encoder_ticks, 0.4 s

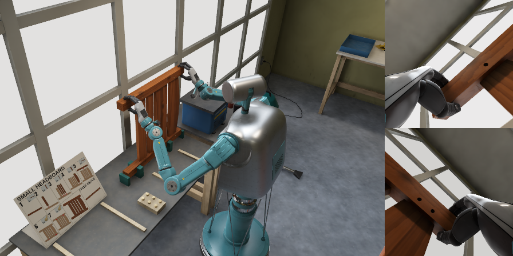R joints 65 45 -52 116 -49 -55 91, 636 -214 549, 100 -1 -1, 1 0 100, 39, tips 15 19 124, 21 72 125, 4 73 125. L joints 42 30 -13 114 -37 -24 64, 640 273 548, 100 -1 -1, -1 0 -100, 39, tips 15 -20 124, 21 -73 125, 4 -74 125. Torso joints 242. Base. Camera -380 1364 1474, 40 -70 -59, -85 -53 6
2787,2565,1460,3369,1490,1427,3078,39,15,19,124,21,72,125,4,73,125,2530,2387,1904,3348,1627,1771,2774,39,15,-20,124,21,-73,125,4,-74,125,242,0,0,2048

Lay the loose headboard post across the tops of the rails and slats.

2784,2565,1460,3369,1488,1427,3080,36,15,18,124,21,72,125,4,73,125,2528,2382,1906,3346,1621,1775,2774,36,15,-19,124,21,-73,125,4,-74,125,242,0,0,2048
